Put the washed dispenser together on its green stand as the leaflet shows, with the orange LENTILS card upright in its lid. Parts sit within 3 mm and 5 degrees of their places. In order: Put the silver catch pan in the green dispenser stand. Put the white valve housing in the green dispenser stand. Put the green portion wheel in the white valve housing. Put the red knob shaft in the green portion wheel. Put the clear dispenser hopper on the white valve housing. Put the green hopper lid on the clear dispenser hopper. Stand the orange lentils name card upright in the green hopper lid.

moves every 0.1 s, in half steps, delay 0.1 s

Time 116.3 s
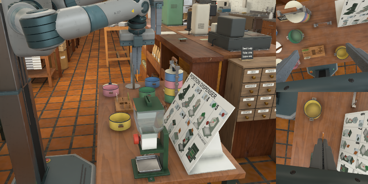C521 R502569486497598521599500513001e436515423 L526539567500600500512500401128e472484633

R525484358
R525478358e477490486
R526476360e488490492
R522484372e497492497
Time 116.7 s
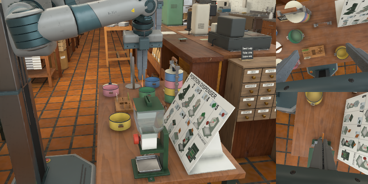C521 R506566462497598522599500513001e429514419 L526539567500600500512500401128e472484633

R519498389e503498501
R515516424e503504501
R507528457e505506502
R502524484
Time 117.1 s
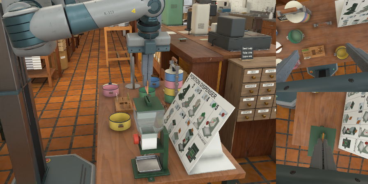C521 R510567445497598522599500513001e428513418 L526540567500600500512500401128e472484633

R500512496497500499500
hold
hold
hold
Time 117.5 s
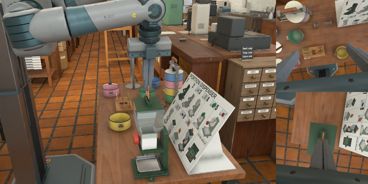C521 R510569443497598521599500513001e427514418 L526539567500600500512500401128e472484633

R498502501
R499506503500498500500
R499512503
R499514503
R499516503
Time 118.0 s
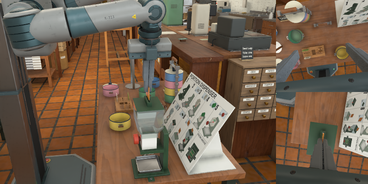C521 R510570443497598521599500514001e428514418 L526539567500600500512500401128e472484633

R499516503
R497516503
R496514502
R496508502
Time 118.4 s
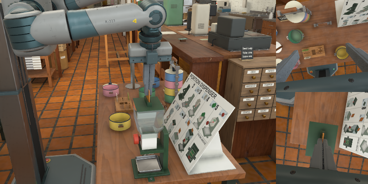C521 R511574443497598521599500514001e428515418 L526539567500600500512500401128e472484633

hold
hold
hold
R496498502500500500515
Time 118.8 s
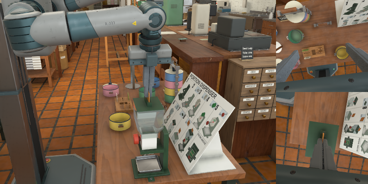C521 R510575443497598521599500514001e428515418 L526539567500600500512500401128e472484633

hold
hold
hold
R499494503
R499486503
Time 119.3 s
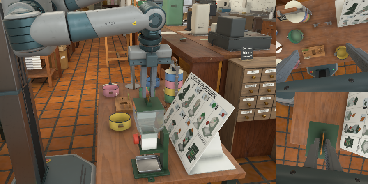C521 R510575443497598521599500514016e427515418 L526539567500600500512500401128e472484633

R497472503
R495450504
R489430509497500499500
R472424521488500499500
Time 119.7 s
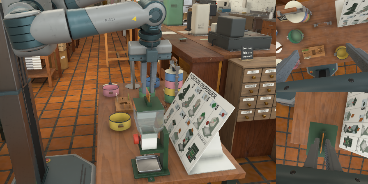C521 R510570443497598521599500514016e428515418 L526539567500600500512500401128e472484633

R454430534479498496500
R441438544472498497500
R438446547472500497500
R448458540477500497500
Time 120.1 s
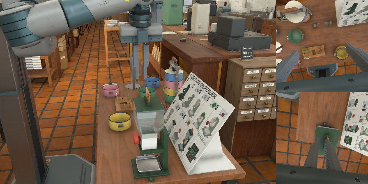C521 R503559449499600509599499514016e425512417 L526539567500600500512500401128e472484633

R462472528484500498500
R479484516491500500500
R488492507
hold
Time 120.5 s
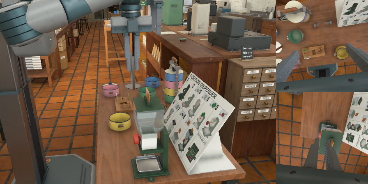C521 R498555453501600500599499514016e424511417 L526539567500600500512500401128e472484633

hold
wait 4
R498496505
hold
hold
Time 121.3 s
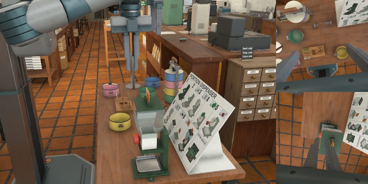C521 R497555453500600500599500514016e424511417 L526539567500600500512500401128e472484633

hold
hold
hold
hold
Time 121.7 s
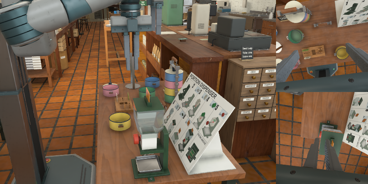C521 R497554453500600500599500514016e424511417 L526539567500600500512500401128e472484633

hold
hold
hold
hold
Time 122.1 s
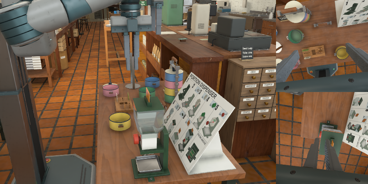C521 R497555453500600500599500514016e424511417 L526539567500600500512500401128e472484633

done
